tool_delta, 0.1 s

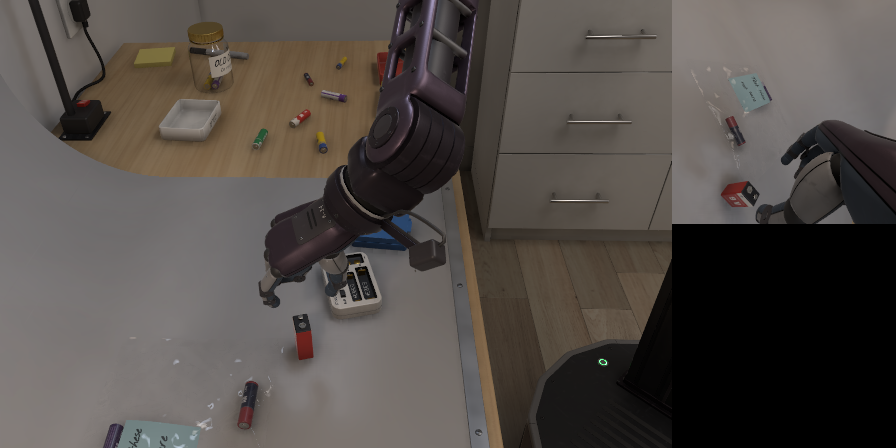R -48 443 450, -6 97 25, -97 0 -23, 29, tips 13 11 105, 13 69 105, 5 37 63, -8 34 56, -18 33 50. Camera 547, -2 62 78, 100 4 0

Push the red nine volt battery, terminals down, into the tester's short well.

R502501521500500500497t500501500i500496500m500500500r500500500l500500500
